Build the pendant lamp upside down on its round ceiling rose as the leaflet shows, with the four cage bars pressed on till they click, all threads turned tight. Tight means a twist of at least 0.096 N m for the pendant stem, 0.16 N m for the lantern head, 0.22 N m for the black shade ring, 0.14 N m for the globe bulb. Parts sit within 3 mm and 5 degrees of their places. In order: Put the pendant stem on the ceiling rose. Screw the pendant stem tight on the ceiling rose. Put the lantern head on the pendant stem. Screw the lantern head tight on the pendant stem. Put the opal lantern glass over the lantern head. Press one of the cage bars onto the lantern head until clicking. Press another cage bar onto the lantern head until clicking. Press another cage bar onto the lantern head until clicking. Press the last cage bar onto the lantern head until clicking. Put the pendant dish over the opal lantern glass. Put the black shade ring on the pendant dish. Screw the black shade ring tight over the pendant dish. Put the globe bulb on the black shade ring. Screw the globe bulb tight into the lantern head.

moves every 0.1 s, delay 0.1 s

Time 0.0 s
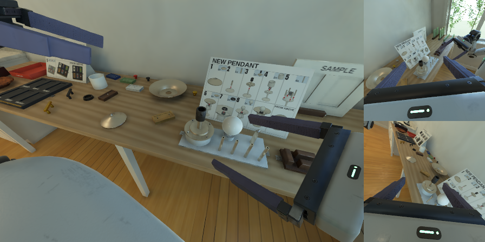C542 R531557299444538573568470567128e597595220 L462517321589537527531495405128e382563289 E533542

hold
E490499
E465497
E432494
E405492
E395491
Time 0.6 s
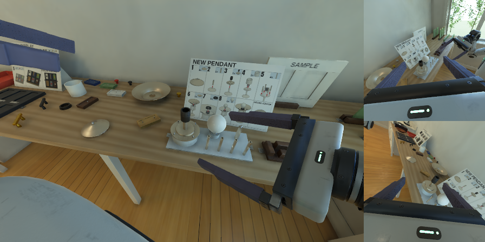C541 R519558302432538563555470578128e597595237 L447517313583537542547495412128e373563267 E523541

E405492
E434494
hold
hold
hold
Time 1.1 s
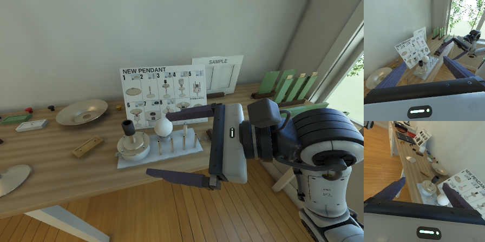C539 R489559303413538531520470593128e587596273 L419518284560537571578495437128e369564214 E500539

hold
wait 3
R500497500e500497500 L500497500e500497500
R500490500e500490500 L500490500e500490500
R500482500e500482501 L500482500e500482500
R500476500e499477503 L500476500e499477501
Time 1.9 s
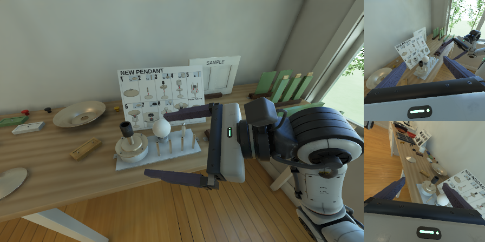C539 R489558302413538530519470593128e587596274 L419518283559537571578495438128e369564213 E500539

R500475500e499476504 L500475500e499475502
R500477500e499478502 L500477500e499477502
R500479500e500479500 L500479500e500479501
R500481500e501481498 L500481500e501481499
R500487500e502485493 L500487500e502487496
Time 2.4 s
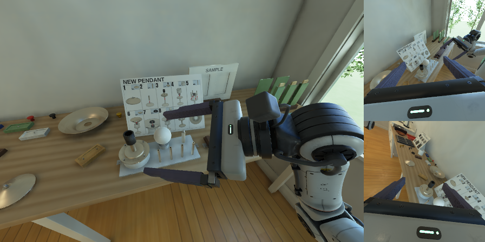C539 R488557302413538530519470593128e586595275 L419516283559537571578495438128e369562213 E500539

hold
hold
hold
hold
hold
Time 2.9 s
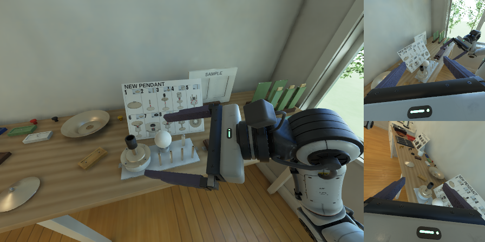C539 R489559302413539530519470593128e587596273 L419518283559537571578495438128e369564212 E500539

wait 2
L500500501
L500501502499500499500
L500502504499500498500e500502504
L500502505499500497500e501503507
L500502506498500497500e500503507
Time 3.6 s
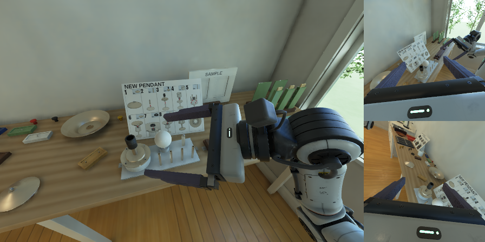C539 R488558302413538530519470593128e587596274 L419519284560537571578493438128e369564213 E500539

L501502507498500497500e500502507
L501503508497500497500e499503508
L501503509497500496500e500503509
L502504511497500496500e501504510
L503504512497500496500e501503511
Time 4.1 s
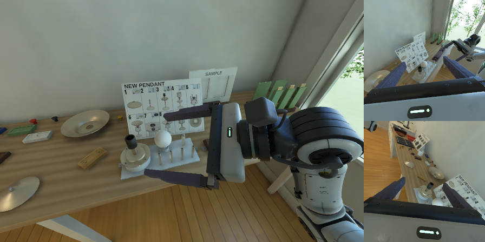C539 R488558302413538530519470593128e587596273 L419520289563536569577485438128e370566219 E500539

L503505512496500496500e500503511
L504505513495501496500e500503514
L506505515495501496500e500502515
L507506516495500496500e501503516
L508507516495501496500e502503517
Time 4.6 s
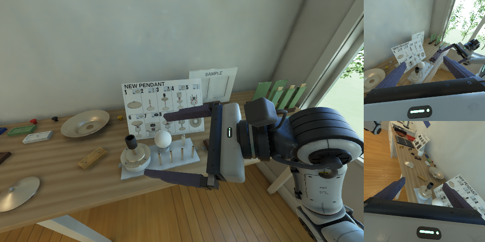C539 R488558302413538530519470593128e587596274 L422523297566537565575473439128e370568226 E500539

L509506516495501497500e502501517
L511507517494501497500e502500519
L513507517494500498500e501498518
L514507518494500499500e501498519
L515508518494501499500e502497520
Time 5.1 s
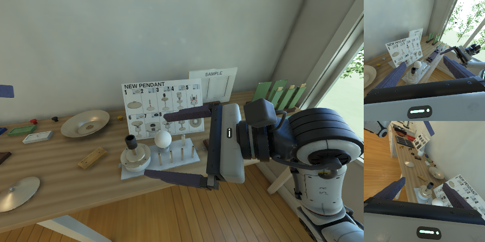C539 R488559302413539530519470593128e587596273 L427527305569540560572464441128e370567234 E500539

L515508518494501499500e503496520
L516508517493500500500e503494520
L517508517493499501500e503492521
L517509517494499502500e503491520
L517510517494499503500e503491519
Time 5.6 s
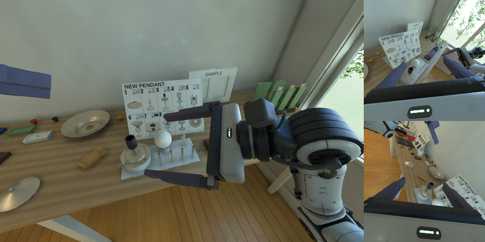C539 R488559302413539530519470593128e587596273 L436531315569548554572456446128e371564245 E500539

L516510516494498504500e503489518
L515510515494498504500e502487515
L514511515495498505500e502486514
L512511515495497505500e502485513
L510511515495496506500e502484512
